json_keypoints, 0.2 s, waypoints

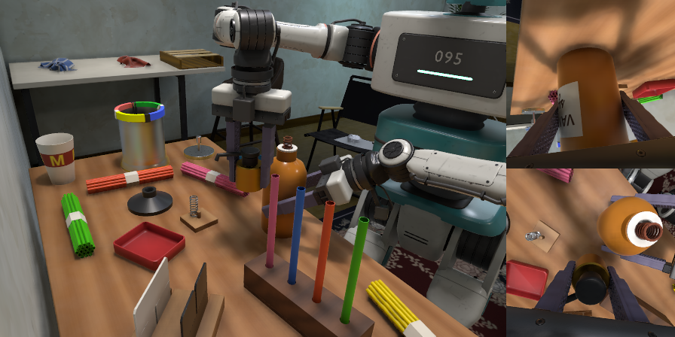R 468 -200 148, -1 0 -100, -38 92 0, 50. L 384 -196 65, 31 -79 -53, 93 36 0, 86. Base. Camera 922 222 463, -67 -61 -43, -69 73 3
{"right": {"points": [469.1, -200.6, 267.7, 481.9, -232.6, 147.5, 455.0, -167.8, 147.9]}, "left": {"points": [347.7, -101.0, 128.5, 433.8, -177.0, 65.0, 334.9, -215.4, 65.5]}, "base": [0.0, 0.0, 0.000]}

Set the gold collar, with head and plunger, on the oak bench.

{"right": {"points": [483.2, -202.1, 218.3, 493.4, -230.5, 98.2, 471.8, -172.9, 98.5]}, "left": {"points": [347.4, -101.3, 128.6, 429.0, -179.0, 65.2, 339.2, -213.9, 65.5]}, "base": [-0.1, 0.0, 0.000]}
